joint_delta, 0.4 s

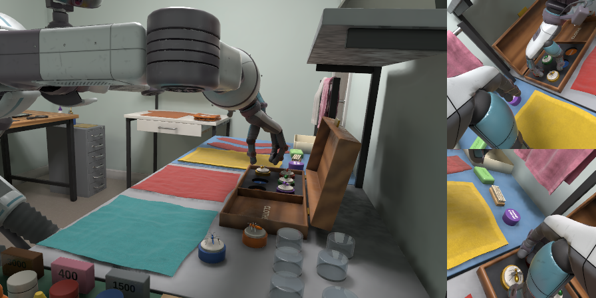R joints 131 19 -99 102 59 -65 69, 748 161 851, 0 0 -100, 91 41 0, 52, tips 21 22 154, 30 94 155, 6 95 155. L joints 102 77 -52 112 95 -69 -6, 678 376 966, 0 0 -100, -77 64 0, 119, tips 22 14 152, 30 -130 154, 6 -130 154. Torso joints 292. Camera 648 -844 1096, -3 98 -22, 100 5 6

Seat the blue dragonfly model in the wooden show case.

R526559503556519496491514t500493500i500507500m500507500 L504499502500501496501500 T496
